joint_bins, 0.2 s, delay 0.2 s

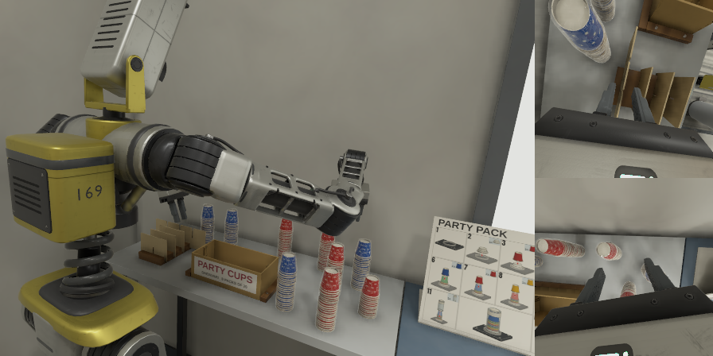R joints 63 40 -44 66 -118 82 -8, 623 -321 223, 37 15 -92, 37 -93 0, 69. L joints 43 50 -46 91 -101 82 -56, 467 252 116, 4 -34 -94, -99 -11 0, 30. Torso joints 467. Base. Camera -374 -617 555, 84 50 -22, 52 -85 7

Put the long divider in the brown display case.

128 128 128 128 128 128 128 161 125 125 126 122 126 122 124 69 128 128 128 128
